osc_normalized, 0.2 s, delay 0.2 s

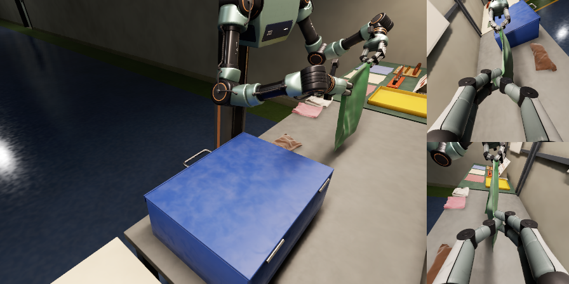R 476 -119 1140, 14 93 -35, 97 -7 22, 0, tips 0 -1 144, 12 2 146, -12 2 147. L 484 137 1188, 17 -84 -52, -89 9 -45, 0, tips 0 0 144, 12 -1 146, -12 0 145. Base. Camera 698 -1059 1458, -56 63 -54, 75 67 0

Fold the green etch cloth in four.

[-0.040, -0.031, 0.066, -0.069, -0.016, 0.020, 1.00, 0.000, 0.000, 0.000, 0.000, 0.000, 0.000, 0.000, 0.000, 0.000, -0.060, -0.016, -0.051, -0.072, 0.147, 0.038, 1.00, 0.000, 0.000, 0.000, 0.000, 0.000, 0.000, 0.000, 0.000, 0.000, 0.000, 0.000, 0.000]
